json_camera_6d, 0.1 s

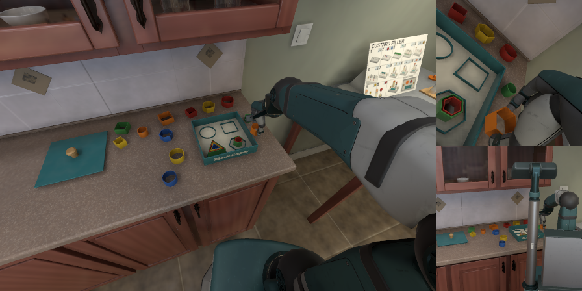R 139 -66 630, 6 64 77, -15 -75 64, 22, tips 15 20 124, 15 71 125, 7 43 71. Base. Head 6 50. Camera 1426, 0 -65 -76
{"arm": {"position": [0.139, -0.066, 0.630], "rotation": [-0.987, 0.153, -0.055, -0.153, -0.752, 0.641], "gripper": 0.022, "thumb": [0.015, 0.020, 0.124], "index": [0.015, 0.071, 0.125], "middle": [0.007, 0.043, 0.071]}, "base": [0.000, 0.000, 0.000], "head": [0.106, 0.867]}

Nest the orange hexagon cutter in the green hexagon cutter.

{"arm": {"position": [0.096, -0.056, 0.622], "rotation": [-0.968, 0.223, -0.116, -0.246, -0.738, 0.628], "gripper": 0.018, "thumb": [0.015, 0.023, 0.124], "index": [0.015, 0.068, 0.125], "middle": [0.007, 0.043, 0.072]}, "base": [0.000, 0.000, 0.000], "head": [0.106, 0.867]}
